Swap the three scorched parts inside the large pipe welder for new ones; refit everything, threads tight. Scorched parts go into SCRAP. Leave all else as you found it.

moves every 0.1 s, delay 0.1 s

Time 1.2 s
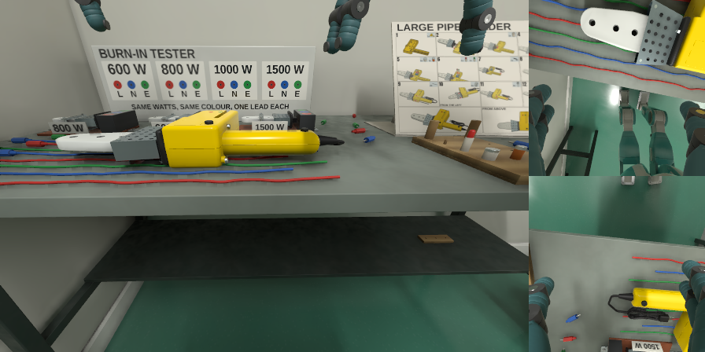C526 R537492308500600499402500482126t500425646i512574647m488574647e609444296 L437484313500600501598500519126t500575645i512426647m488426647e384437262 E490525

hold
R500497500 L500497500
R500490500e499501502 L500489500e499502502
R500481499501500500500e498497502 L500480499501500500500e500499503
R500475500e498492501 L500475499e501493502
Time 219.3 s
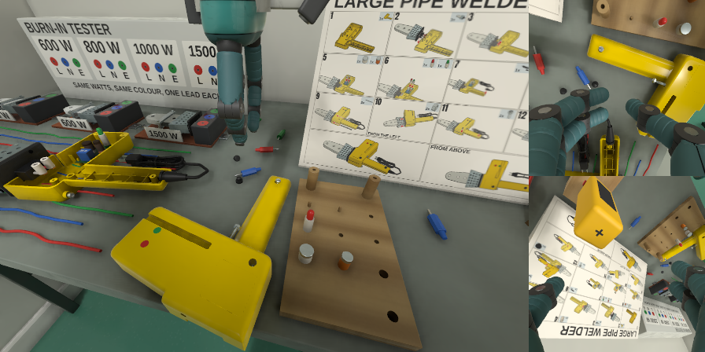C540 R592493283461588528423486438110t500436645i512563647m488563647e634437195 L496526305500600500493500400017t500518645i512484646m488484646e422464297 E514540

R458518499502484498500e499502522
R461517500504482498500e499502521
R463521499503482498500e498503525
R464523499503482498500
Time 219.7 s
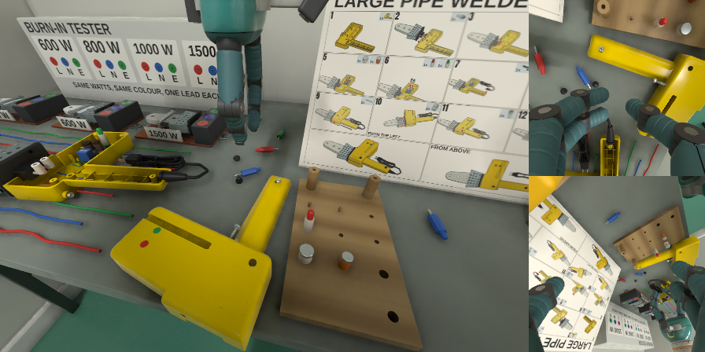C540 R576500283458588522439491422110t500436645i512563647m488563647e634438205 L496526305499600500493500400017t500518645i512484646m488484646e422464297 E514540

R464523500504482499500
R464523500504482499500
R464523500504482499500
R463523500504483500500
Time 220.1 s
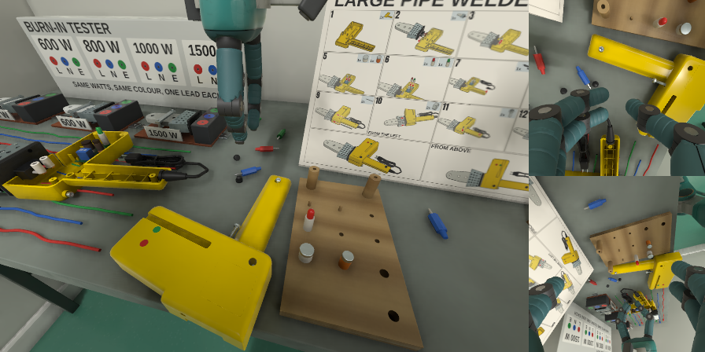C540 R560514289455588515462497408110t500436645i512563647m488563647e631445226 L497530313499600500492500400017t500518645i512484646m488484646e423468306 E514540

R463524499504483500500
R465523499504483500500e488511532
R472518500504486501500e488508526
R480512500503490501500e491507518
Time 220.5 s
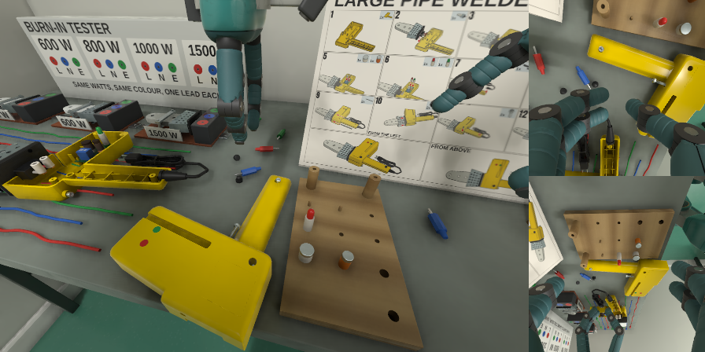C540 R543525289451587508489503401110t500436645i512563647m488563647e626450239 L497530313499600500492500400017t500518645i512484646m488484646e423468306 E514540

R490507499501495500500e496505509
hold
hold
hold
B500502500
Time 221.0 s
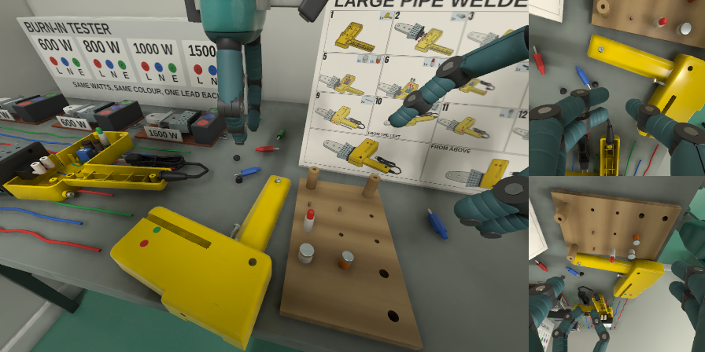C540 R540523281451587506495504400110t500436645i512563647m488563647e625447235 L496526305499600500493500400017t500518645i512484646m488484646e422464297 E514540

B500505500
B500509500
B500513500
B500516500
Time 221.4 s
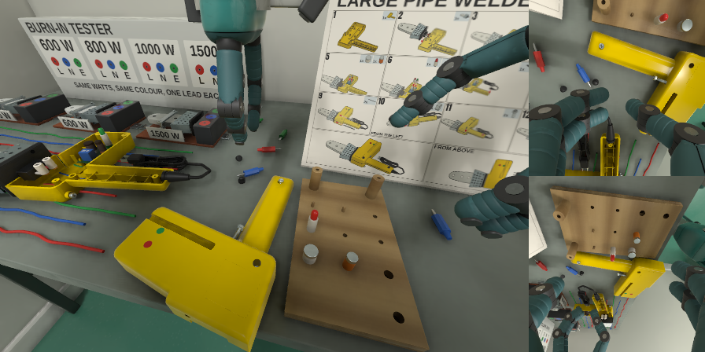C540 R539523282450587506494504400110t500436645i512563647m488563647e623447235 L494526305499600500493500400017t500518645i512484646m488484646e420464298 E514540

B500519500
B500522501
B500525501
B500528500
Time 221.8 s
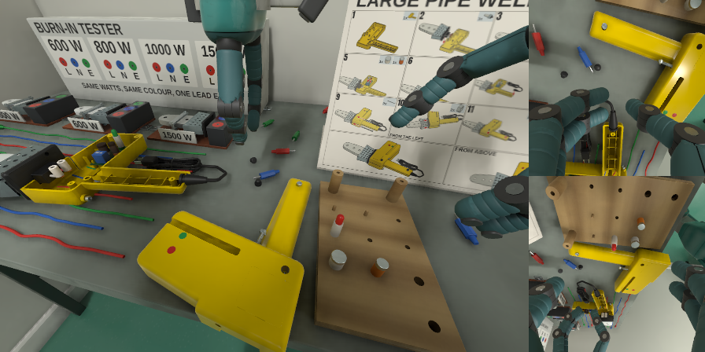C540 R532522284451587506494504400110t500436645i512563647m488563647e615447238 L488526308499600500492500400017t500518645i512484646m488484646e413464301 E514540

B501531500
B501533501
B500534501
B500535500
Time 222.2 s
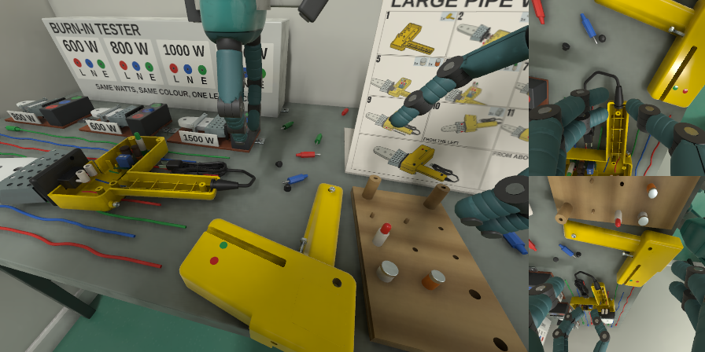C540 R532524286451587507493504400110t500436645i512563647m488563647e616448239 L488528310499600500492500400017t500518645i512484646m488484646e414465303 E514540

B500536500
B500537501
B500538501
B500538500
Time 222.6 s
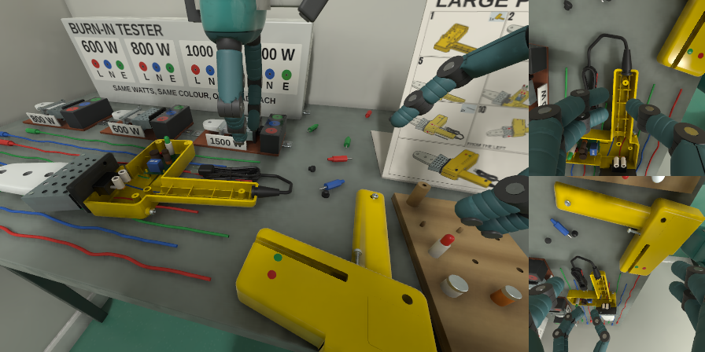C540 R534526287451587507493504400110t500436645i512563647m488563647e616450240 L490529311499600500492500400017t500518645i512484646m488484646e414467305 E514540

B500538500
B501537501
B501536501
B500535500
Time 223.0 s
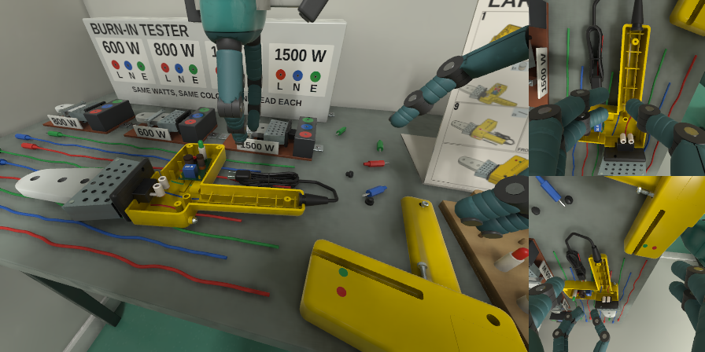C540 R533525286451587507493504400110t500436645i512563647m488563647e615450239 L489529310499600500492500400017t500518645i512484646m488484646e413467303 E514540

B500533500
B500531500
B500529501
B500527501
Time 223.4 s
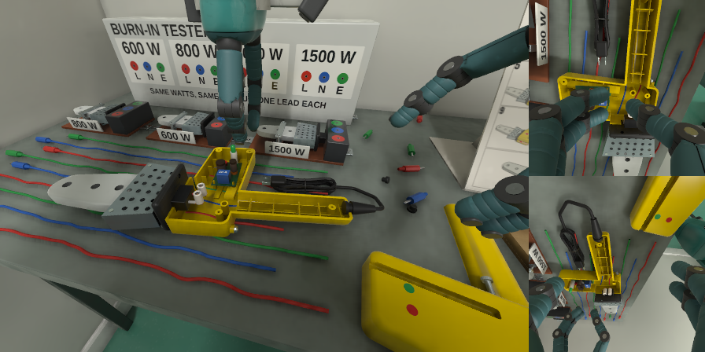C539 R534525286451587507492504400110t500436645i512563647m488563647e616449238 L490528310500600500491500400017t500518645i512484646m488484646e415466304 E514540

B500524500
B500520500
B500517500
R501500500 B500514500
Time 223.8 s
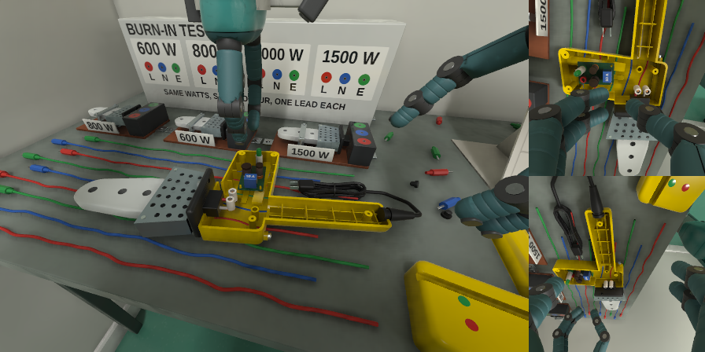C539 R533523286451587506494504400110t500436645i512563647m488563647e617448239 L489527310500600500492500400017t500518645i512484646m488484646e415465303 E514540

B500510500
B500507500
hold
hold
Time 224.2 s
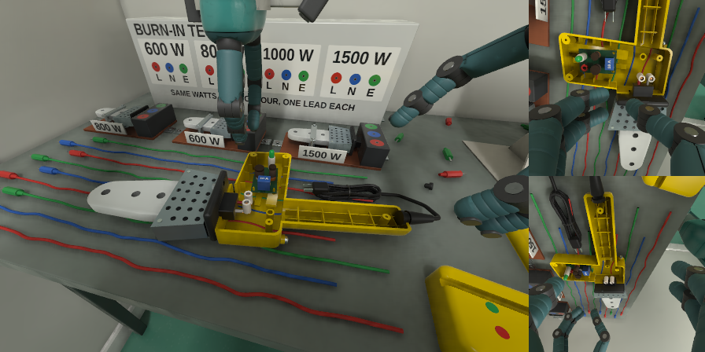C539 R533524286451587506494504400110t500436645i512563647m488563647e618448240 L489527310500600500493500400017t500518645i512484646m488484646e416465303 E514540

hold
R490506502 L502507505502500500500
R478512505 L504516510504500501500
R469517507 L505523514505501501500
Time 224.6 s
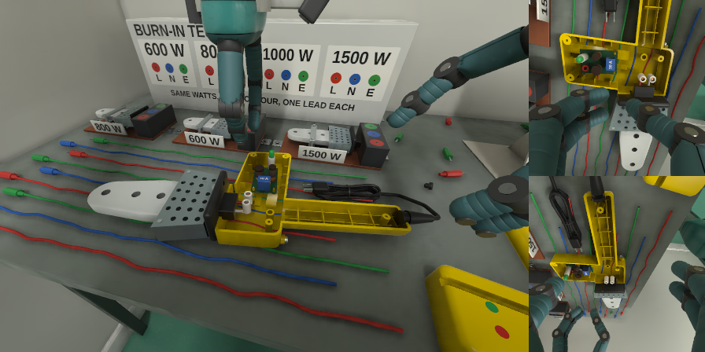C539 R531526287451587506494504400110t500436645i512563647m488563647e615450244 L490529312499600502493502400017t500518645i512484646m488484646e417467303 E514540

R464519508 L507524515505501501500
R462521508 L506520512505500501500
R462521508 L504514509504500501500
R462520509e469512529 L502507505
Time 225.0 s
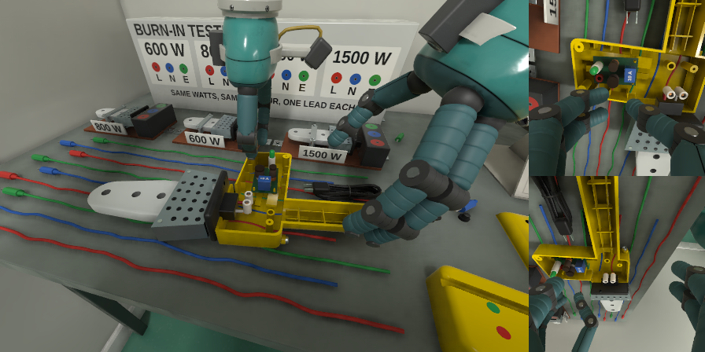C539 R515534290451587506494504400110t500436645i512563647m488563647e604456258 L492539317497600509492509401017t500518645i512484646m488484646e421471303 E514540

R464520508e469511525
R471516506
R480511504501501501500
R490506502
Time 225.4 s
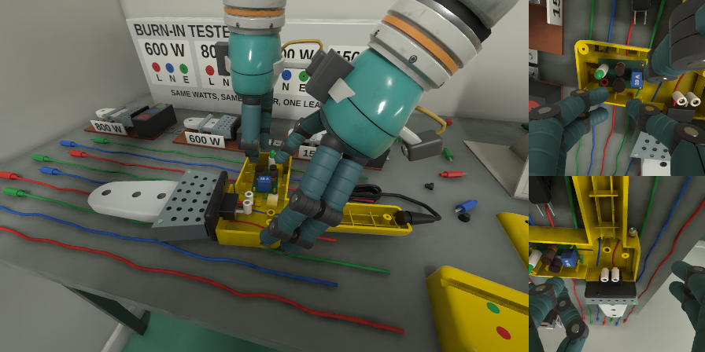C539 R501542293451587506494504400110t500436645i512563647m488563647e593460267 L493540318497599510492510401017t500518645i512484646m488484646e422471303 E514540

hold
hold
hold
R500508500
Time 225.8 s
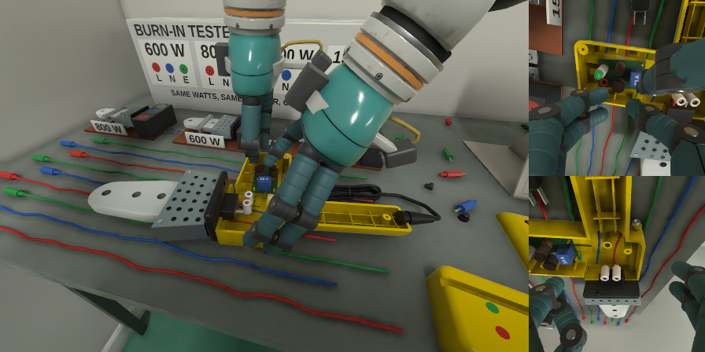C539 R499543294450586507493505400110t500436645i512563647m488563647e592461267 L493540318497599510492510401017t500518645i512484646m488484646e422471303 E514540

R499517500
R499519500
R500517499500501499500 L500501500t500499500
R501513499 L500506500
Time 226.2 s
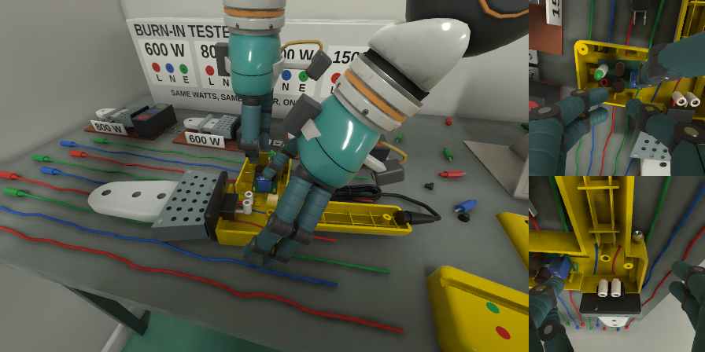C539 R499551293451587508493505400110t500436645i512563647m488563647e591466268 L493540318497599510492510401017t500517645i512484646m488484646e422471303 E514540

R502511498 L500511500
R504513497499500500500 L500513500500499499500
R505516498 L500513501
Rt500502501 L500508502
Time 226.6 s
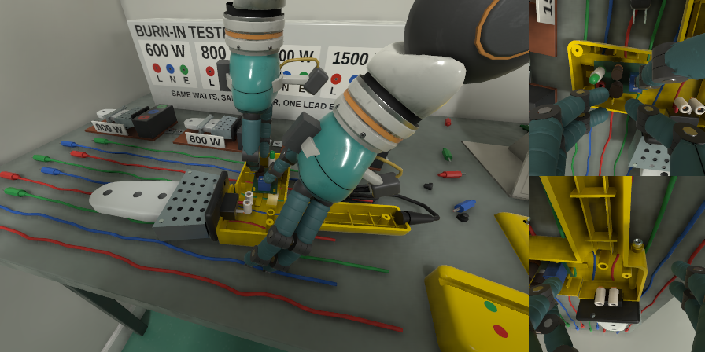C539 R499552293450586511494509401112t500434644i512563647m488563647e592468267 L493545318498599510493510401016t500517645i512484646m488484646e422475303 E514540

R505514499
Rt500504502
hold
hold
